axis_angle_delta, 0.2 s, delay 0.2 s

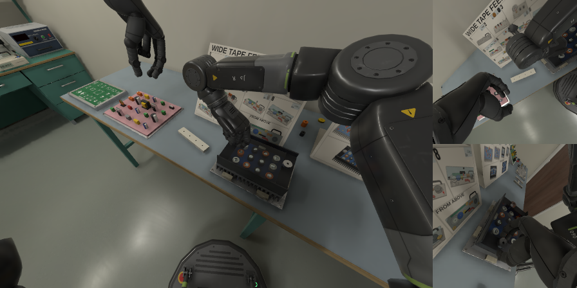R 466 -25 95, 0 0 -100, -51 -86 0, 30, tips 15 24 124, 24 69 125, 6 70 125, -10 40 66, -21 39 60. L 485 198 302, -36 23 -91, -82 40 42, 23, tips 15 -28 124, 23 -66 125, 7 -66 126, -10 -41 66, -21 -40 59. Base. Head 4 42. Camera 150 8 452, 63 5 -77, 7 -100 -1

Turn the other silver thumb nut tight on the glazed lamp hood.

right position: -0.1 0.0 0.0; rotation: 0.00 0.00 1.00 48.8; gripper: 3.0; thumb: 0.0 0.1 0.0; index: 0.0 0.0 0.0; middle: 0.0 -0.1 0.0; ring: 0.0 0.0 0.0; little: 0.0 0.0 0.0
left position: 0.0 0.0 0.0; rotation: 0.95 -0.30 -0.04 0.1; gripper: 2.3; thumb: 0.0 0.0 0.0; middle: 0.0 0.0 -0.1; little: 0.0 0.0 0.0
base: 0.0 0.0 0.0
